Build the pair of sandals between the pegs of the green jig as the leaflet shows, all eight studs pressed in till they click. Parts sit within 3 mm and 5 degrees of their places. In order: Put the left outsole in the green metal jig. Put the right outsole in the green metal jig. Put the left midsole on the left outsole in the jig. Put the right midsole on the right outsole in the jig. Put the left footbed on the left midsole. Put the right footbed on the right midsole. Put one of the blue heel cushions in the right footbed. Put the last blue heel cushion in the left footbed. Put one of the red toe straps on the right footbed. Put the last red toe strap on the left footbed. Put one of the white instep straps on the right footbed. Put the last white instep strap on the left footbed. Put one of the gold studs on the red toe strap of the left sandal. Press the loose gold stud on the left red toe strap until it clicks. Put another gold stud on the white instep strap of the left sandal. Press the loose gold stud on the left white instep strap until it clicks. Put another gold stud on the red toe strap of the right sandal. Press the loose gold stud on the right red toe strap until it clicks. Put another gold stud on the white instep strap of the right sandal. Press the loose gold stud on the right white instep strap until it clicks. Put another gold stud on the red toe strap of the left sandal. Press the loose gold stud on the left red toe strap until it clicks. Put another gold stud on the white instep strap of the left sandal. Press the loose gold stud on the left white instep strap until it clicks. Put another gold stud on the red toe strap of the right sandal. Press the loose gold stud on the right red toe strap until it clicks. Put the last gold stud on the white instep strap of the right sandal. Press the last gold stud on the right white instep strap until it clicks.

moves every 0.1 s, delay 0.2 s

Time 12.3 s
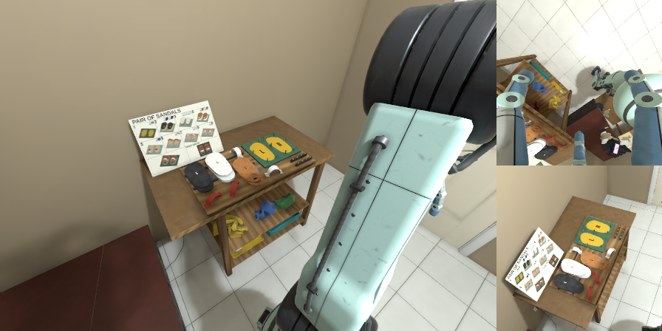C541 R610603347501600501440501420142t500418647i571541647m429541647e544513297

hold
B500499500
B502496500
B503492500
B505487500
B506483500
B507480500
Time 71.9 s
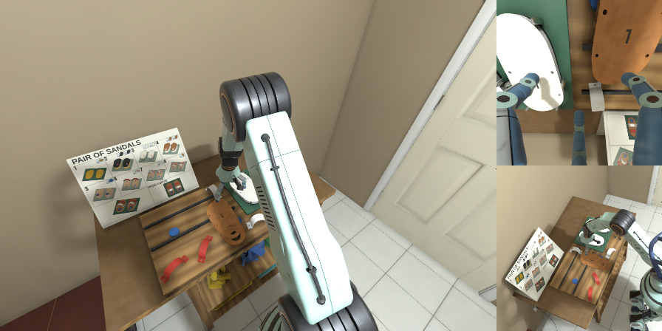C541 R476660402488597521401489492103t500426646i566539646m475515648e503537332

R482508480
R491505490500499500500
R498502497
hold
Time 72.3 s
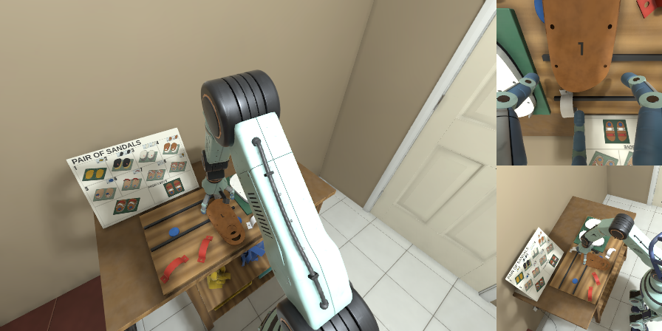C541 R465663390486597522401488492103t500426646i566539646m475515648e497535327

R500500501
hold
hold
Ri497497500m512493498
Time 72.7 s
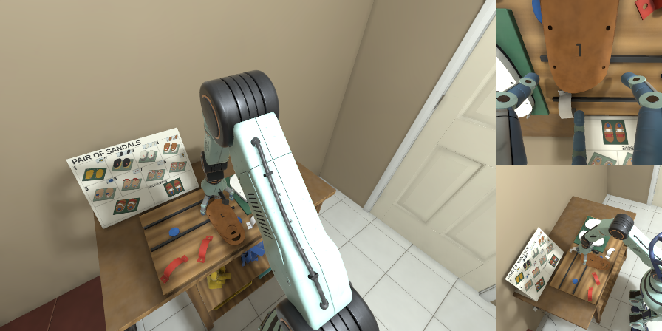C541 R464663390486597522401488491103t500426646i566539646m475515648e497535326

Rm511494499
Rm508495499
hold
Rt500499501
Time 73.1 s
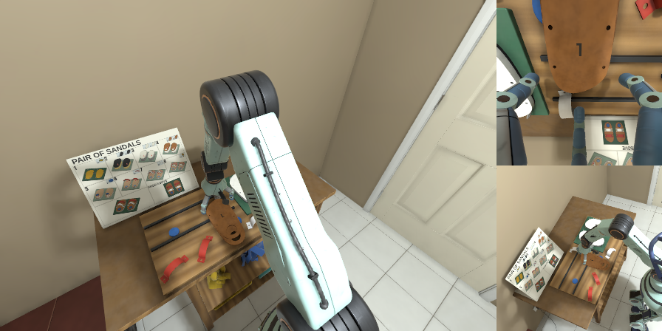C541 R465663390486597522401488491094t500426646i563536646m484510647e497535327

hold
Rt500499500
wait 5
R499501501499500500500t500498500
R498503502
R499508502499500499500
R500511501t500498500
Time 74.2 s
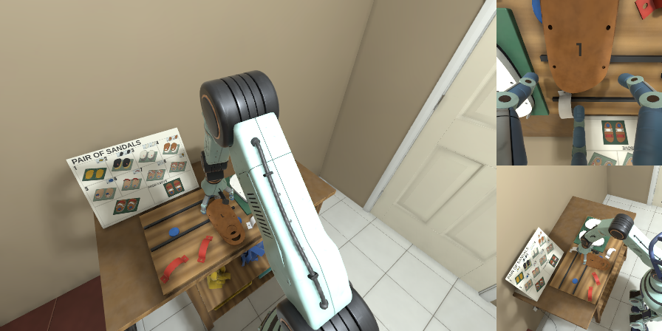C541 R464663390486597521401488491094t500425646i562536646m485509647e497536327

R500512500500500500500
R500512500
R500513500
R500512500
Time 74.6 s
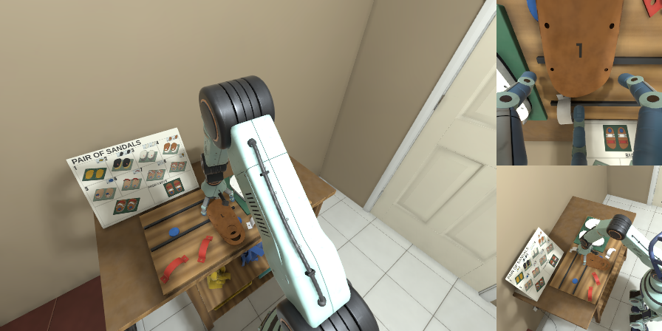C541 R464667391487597520401489491096t500422646i562536646m485509647e496538329

R500509500
R500505500
R500502500
hold
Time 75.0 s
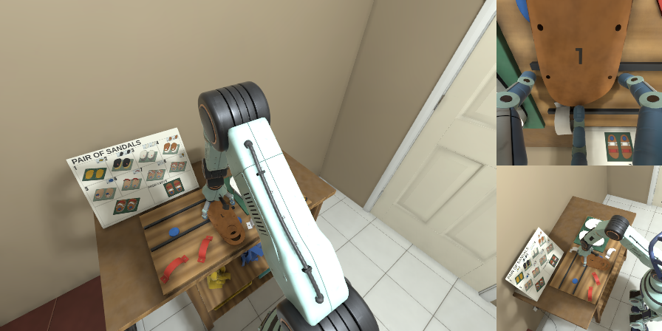C541 R464672391487597520401488492096t500421646i562536646m485509647e494541332

hold
Rt500507502i495497501
hold
Ri495497501
Rt500504500i495497501
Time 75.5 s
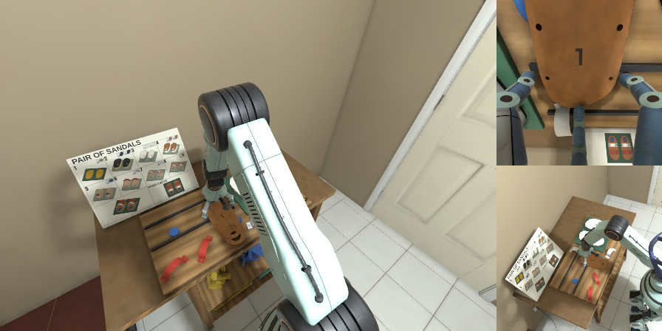C541 R464673391487597520401488491094t500423647i562535646m485509647e494542332

Ri495497501
Rt500503500i495497501
Rt500505501i495497501
Rt500507501
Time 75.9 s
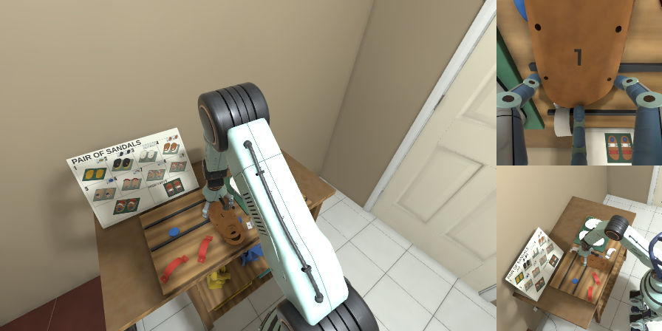C541 R464673391487597520401488491086t500430648i556533648m485508647e494542332

Rt500508501
Rt500508501
Rt500508501
Rt500509501
R500498500
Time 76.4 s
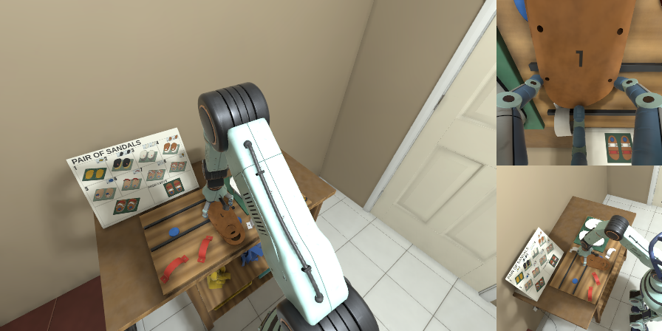C541 R464673391487597520401488491084t500433648i555535648m485509647e494542332

R500485500
R501470503
R507466512
R511472520499500500500
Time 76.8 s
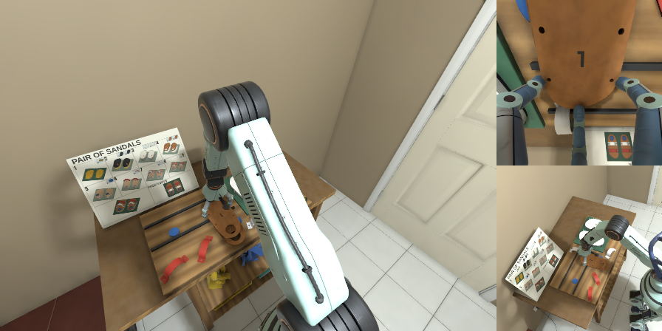C541 R464668391487597520401488491083t500435648i556536647m485509647e496538329

R508485515
R503495505
hold
R500500500
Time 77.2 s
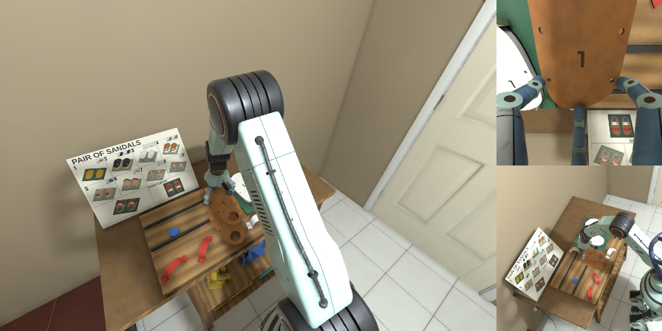C541 R467659397487597520401488491083t500436648i556536647m485509647e499536328

R501501502
R505500510
R511500520499500499500
R517500531
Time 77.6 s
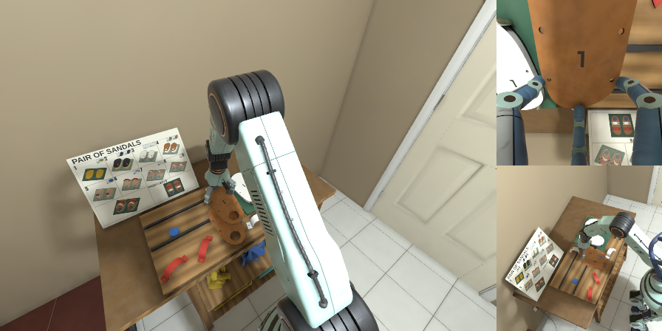C541 R468659398487597520401488491083t500436648i556536647m485509647e500536329

R521500539499500499500
R523501542499500499500
R523502542499500499500
R522506540
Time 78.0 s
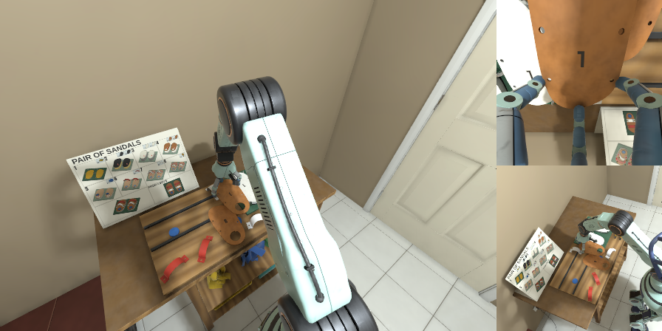C541 R476659412488598518401490491083t500436648i556536647m485509647e504543338

R520511537500500499500
R514515526
R509515515500500500500
R503508506
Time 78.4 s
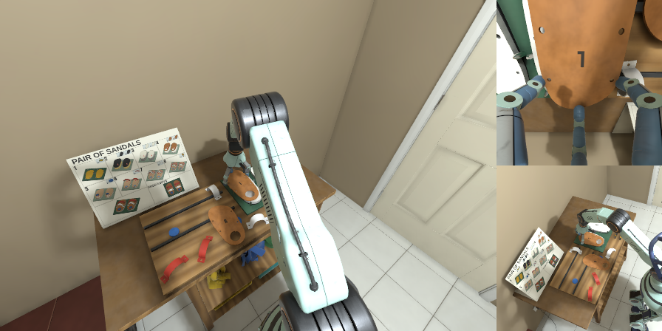C541 R484661427489598516401491491083t500436648i556536647m485509647e507552346

R501502501
hold
hold
R500504500500499500500
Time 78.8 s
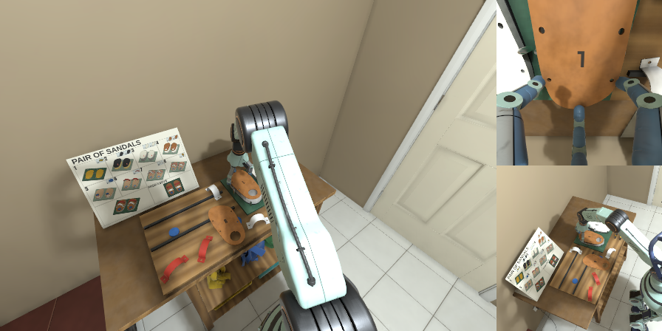C541 R487666431489598516401491491083t500436648i556536647m485509647e508557349

R500507500500498500500
R500509500
R500509500
R500506500t500503500i496495501
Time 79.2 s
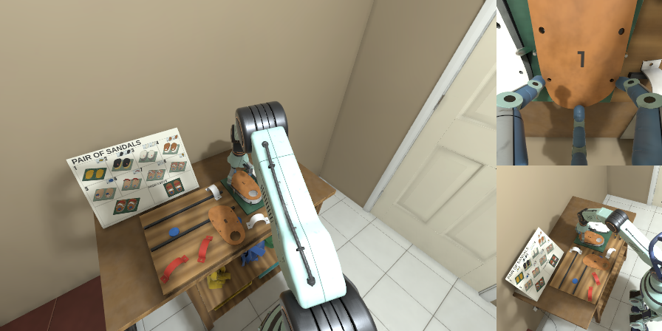C541 R487667431489598516401491490083t500436648i556536647m485508647e508558350

Rt500502499m499501500
hold
Rt500504500m499502501
Rt500496499i502501500m498502499
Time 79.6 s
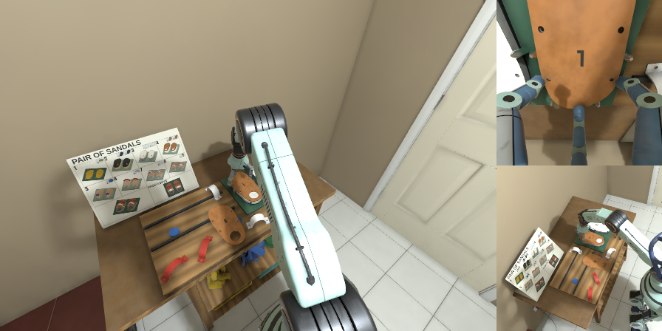C541 R487669431489598516401490490083t500435648i557535647m485508646e508559351

Rt500495499
Rt500494499
Rt500497500i501501500m498501500
Ri502501500m497501500
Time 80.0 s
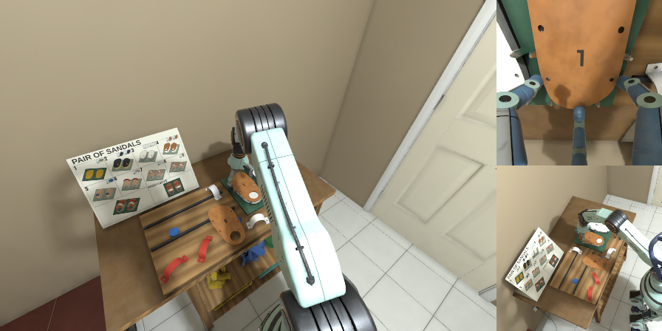C541 R487669431489598516401490490088t500431646i558536647m484509645e508559351

Ri503500499m497501500
Rt500499500i504500499m497502500
Rm497502500
Rm496502501
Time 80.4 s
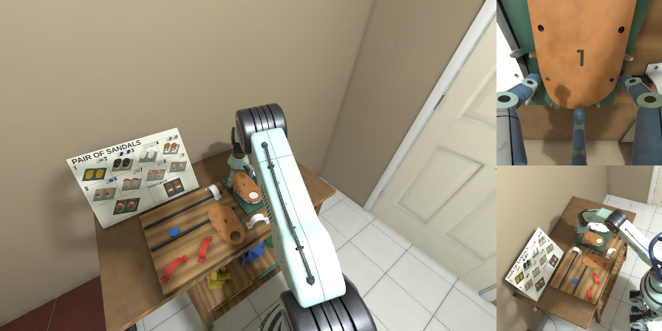C541 R487669431489598516401491490093t500429646i561537647m481511645e508559351

Rt500499500m496502501
Ri501500500m496502501
Rt500499500m497502500
Rt500499500i501500500m497502500
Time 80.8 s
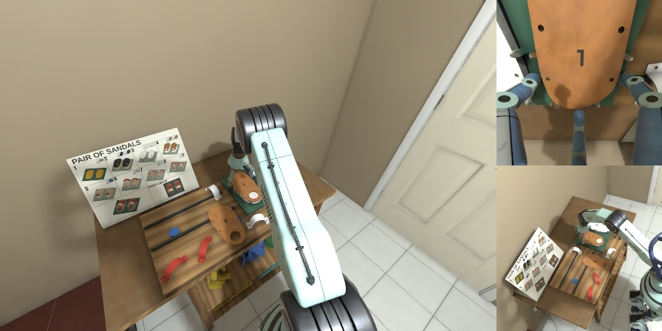C541 R487669431489598516401491490099t500427646i563537647m477513646e508559351

R500498500t500498500i501501500m495503500
R499487498
R498476493
R493479477
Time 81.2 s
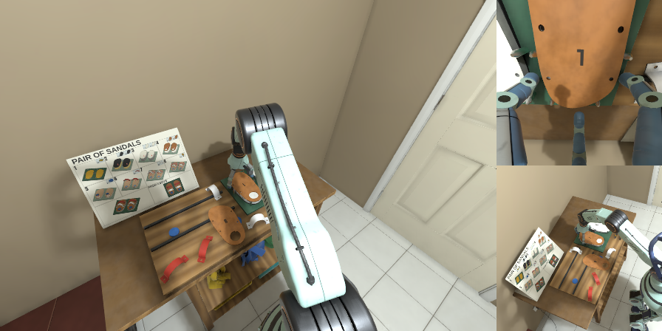C541 R487667431489598516401491490105t500425646i564537646m472516646e508557349

R487487460501500500500
R483494450t500501500
R484498449500501500500
R484500448
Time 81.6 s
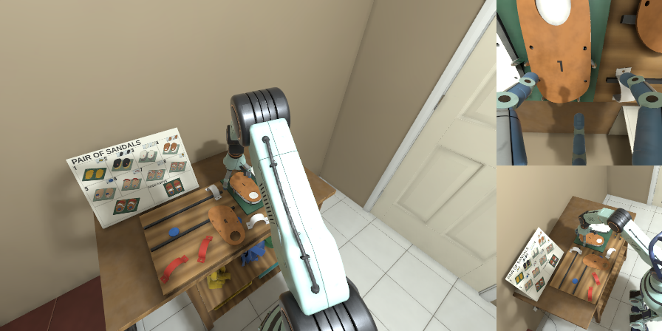C541 R483661419489598518401490490106t500425646i564538646m471517646e506547343

R483500448499501500500
R483503448499501500500
R484506452
R488510464
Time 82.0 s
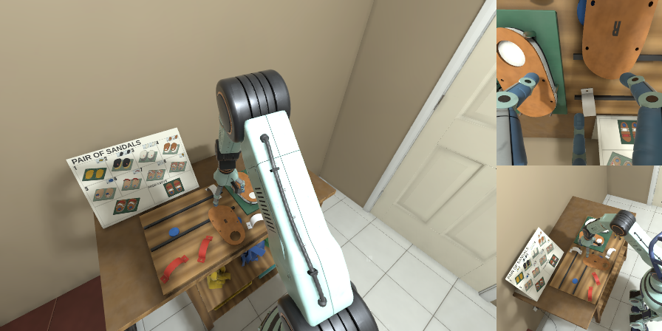C541 R475661396489598518401490491106t500426646i564538646m471517646e502536330

R493512478
R497508489
R499503497500500501500
hold
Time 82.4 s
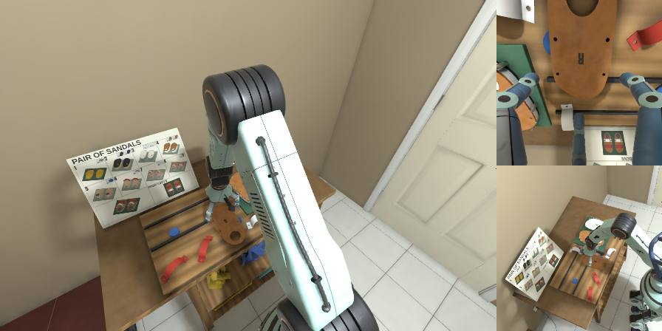C541 R471665382489598518401490491106t500426646i564538646m471517646e499533324

hold
R500501500501501499500t500499500
R500503499502501499500
R500507499
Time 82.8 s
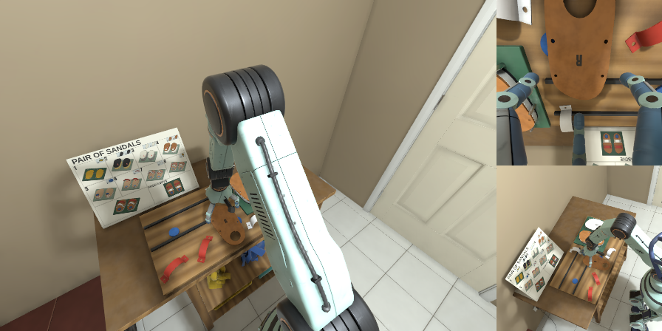C541 R470665381489598519401490492106t500426646i564538646m471517646e498533324

R500511500t500499500
R500512500t500499500
R500512500t500499500
R500512500t500499500
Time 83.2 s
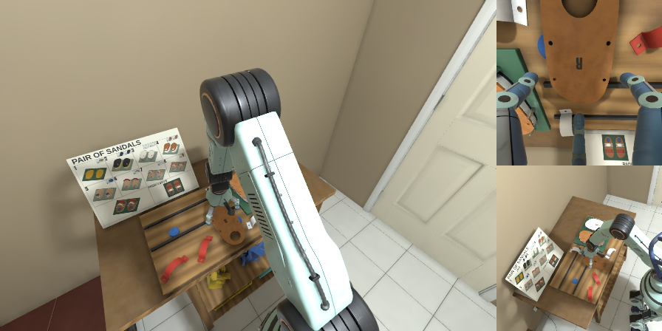C541 R471669381489597520401491492107t500424646i564538646m471517646e497535326

R500511500
R500508500
R500506500
hold
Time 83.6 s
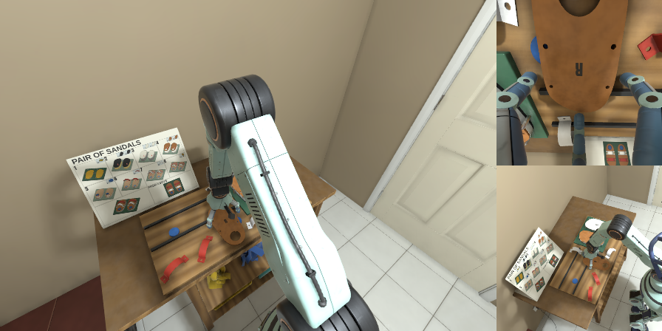C541 R471674381489597520401491492108t500423646i564538646m471517646e496538329

hold
hold
Rt500505501i497498500
Rt500507502i495496502
hold
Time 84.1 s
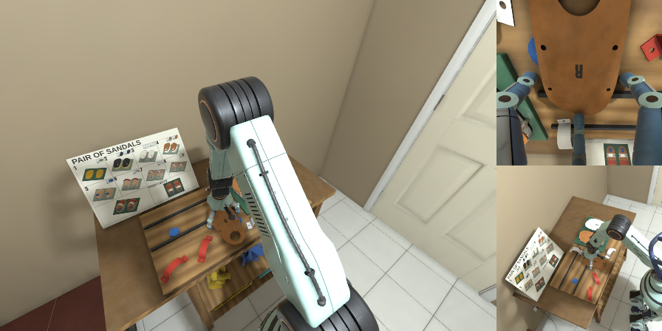C541 R471675381489597520401490492107t500424646i564537646m471517646e495538329

Rt500505501i495496501
Ri496496501
hold
Rt500503500i497497501
Rt500503500
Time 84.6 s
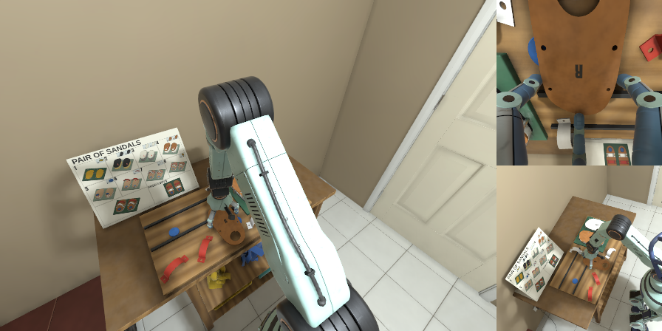C541 R471675381489597519401490492099t500431648i560534647m471517646e496538329

Rt500503500
Rt500504500
Rt500505500
Rt500506501
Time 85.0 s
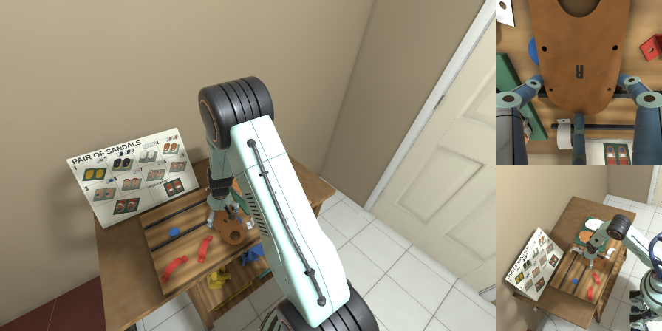C541 R471675381489597519401490492097t500433648i560534648m471517646e496538329

R500499500t500507501
R500491500t500508501
R500481500
R502471502
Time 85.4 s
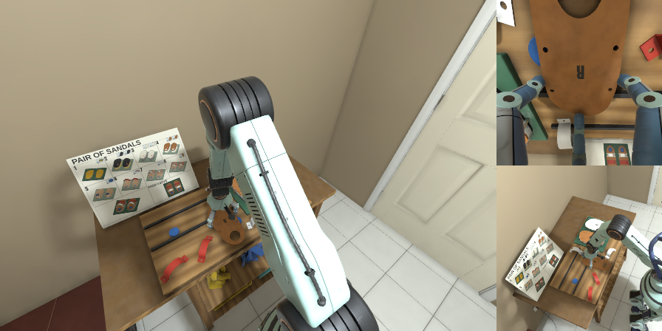C541 R471675381489597519401490492096t500436648i560535647m471517646e496538329

R504466505t500505500
R508474512
R512483517
R508493512
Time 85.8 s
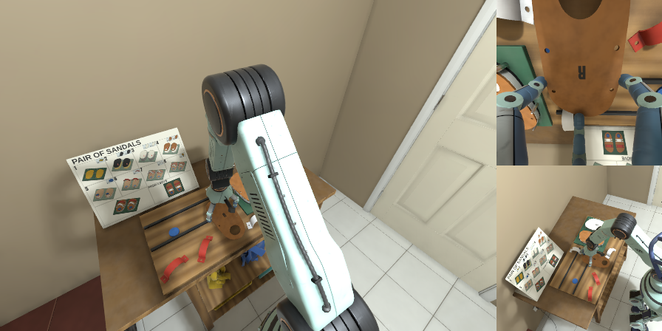C541 R471663382489597520401490492095t500438648i561537647m471517646e499532323

hold
R500500500
hold
R501500502
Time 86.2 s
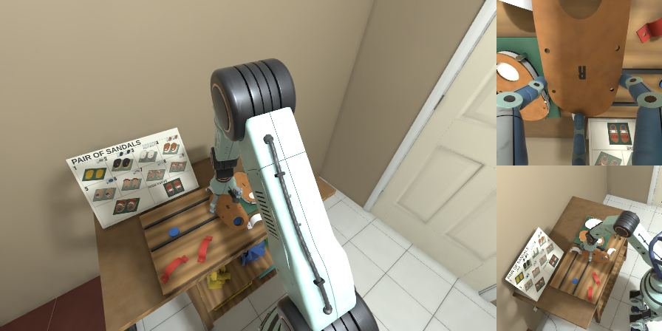C541 R475659387489597520401490492095t500439648i562537647m471517646e502530323

R508500512
R517500524499500499500
R525500535
R530500542499500500500
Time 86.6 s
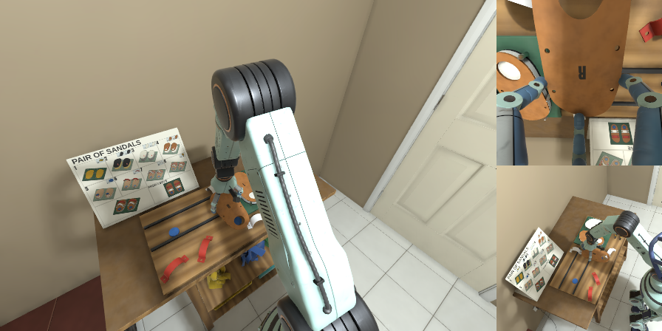C541 R476659389489597520401491492095t500439648i562537647m471517646e503531324

R533500545499500500500
R533500545499500500500
R533500546499500499500
R532500545499500499500
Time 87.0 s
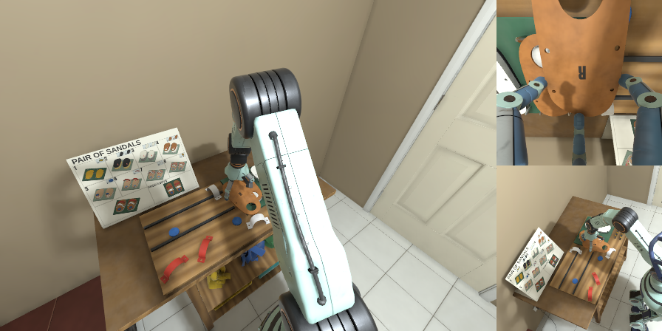C541 R489659406490598518401491492095t500439648i562537647m471517646e508537334

R533500546
R533501546499501500500
R532505545
R530510542500500499500
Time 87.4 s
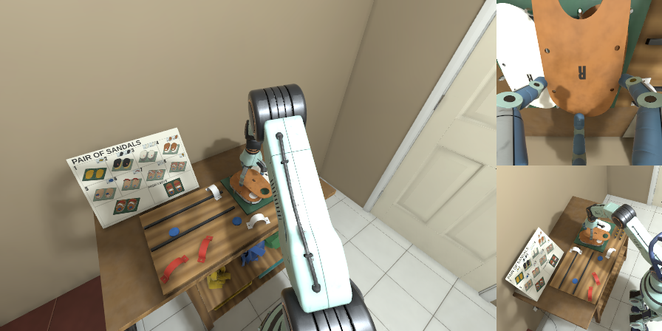C541 R503659426490598515401492492095t500439648i562537647m471517646e516547345

R522515531
R513517519
R506510508
R502503502500500500500
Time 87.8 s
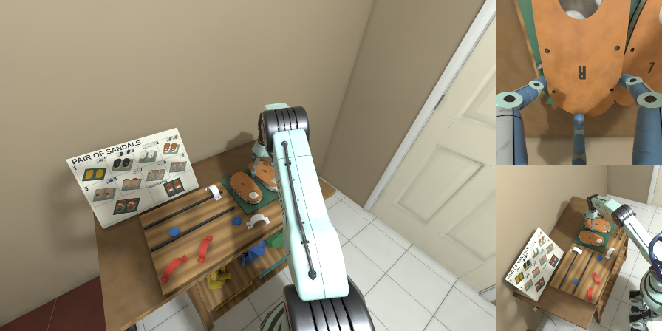C541 R516663443491599513401492492095t500439648i562537647m471517646e523564356

hold
hold
R500503501500502499500
R501507501
